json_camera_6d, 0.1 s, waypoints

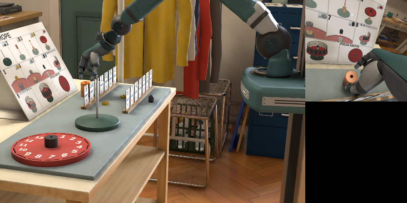R -246 -91 1893, -20 98 -2, -71 -14 69, 32, tips 15 14 124, 15 79 125, 6 43 74. Camera 541, 2 -96 -28
{"arm": {"position": [-0.246, -0.091, 1.893], "rotation": [-0.671, -0.153, -0.726, -0.713, -0.136, 0.688], "gripper": 0.032, "thumb": [0.015, 0.014, 0.124], "index": [0.015, 0.079, 0.125], "middle": [0.006, 0.043, 0.074]}}

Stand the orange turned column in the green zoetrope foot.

{"arm": {"position": [-0.249, -0.074, 1.901], "rotation": [-0.668, -0.149, -0.730, -0.717, -0.137, 0.684], "gripper": 0.031, "thumb": [0.015, 0.015, 0.124], "index": [0.015, 0.079, 0.125], "middle": [0.006, 0.043, 0.074]}}
